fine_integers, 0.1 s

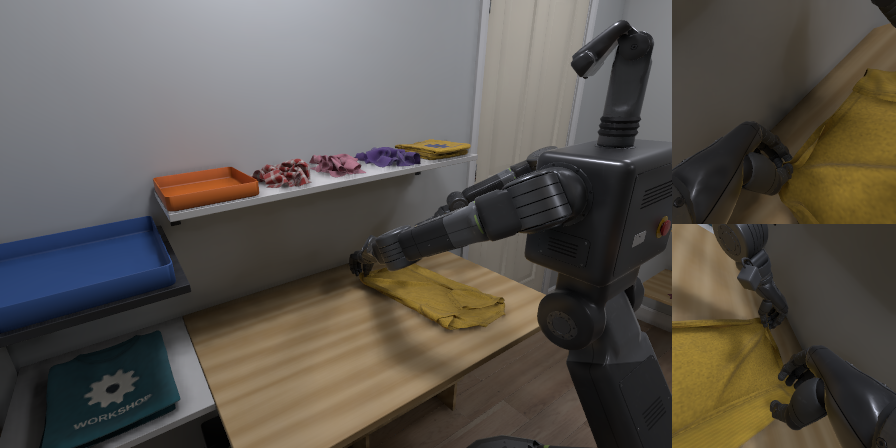R 582 -56 887, 7 5 -100, 69 71 8, 30, tips 15 24 124, 21 69 125, 4 69 125, -12 70 122, -27 72 109. L 669 147 815, 21 -5 -98, -95 25 -21, 0, tips 16 -43 122, 21 -56 125, 4 -55 124, -13 -52 122, -27 -55 109. Base. Camera -363 877 1493, 80 -48 -35, -53 -85 -5
58157,-5588,88749,11666,28712,1171,2994,1511,2441,12409,2099,6941,12497,362,6930,12511,-1243,6976,12163,-2721,7210,10877,66869,14659,81492,-18329,23748,-2533,0,1611,-4319,12176,2129,-5614,12484,382,-5531,12358,-1252,-5247,12159,-2712,-5480,10933,0,0,0

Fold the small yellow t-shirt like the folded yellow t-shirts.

54717,-4295,88718,9468,29701,964,2981,1522,2419,12412,2097,6945,12495,364,6934,12507,-1241,6980,12160,-2720,7225,10878,66901,14690,81476,-18335,23746,-2540,23,1687,-5255,11796,2062,-4804,12172,397,-5495,12374,-1253,-5299,12159,-2704,-5478,10934,16,1,-2
